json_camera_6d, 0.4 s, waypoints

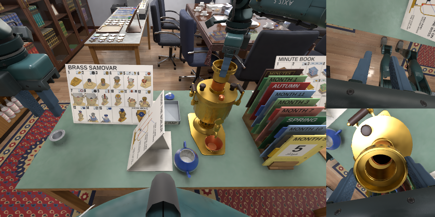R 221 -149 533, 0 71 70, 37 -65 66, 83. L -257 4 328, 0 70 71, 100 0 0, 32. Base. Head 0 45. Camera 610, 0 -71 -70
{"right": {"position": [0.221, -0.149, 0.533], "rotation": [-0.928, -0.259, 0.268, 0.372, -0.653, 0.660], "gripper": 0.083}, "left": {"position": [-0.257, 0.004, 0.328], "rotation": [0.001, -0.709, 0.705, 1.000, 0.000, -0.002], "gripper": 0.032}, "base": [0.000, 0.000, 0.000], "head": [0.000, 0.780]}

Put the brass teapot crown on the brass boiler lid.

{"right": {"position": [0.222, -0.149, 0.540], "rotation": [-0.925, -0.265, 0.274, 0.381, -0.650, 0.658], "gripper": 0.073}, "left": {"position": [-0.257, 0.004, 0.328], "rotation": [-0.001, -0.708, 0.706, 1.000, -0.003, -0.002], "gripper": 0.032}, "base": [0.000, 0.000, 0.000], "head": [0.003, 0.780]}
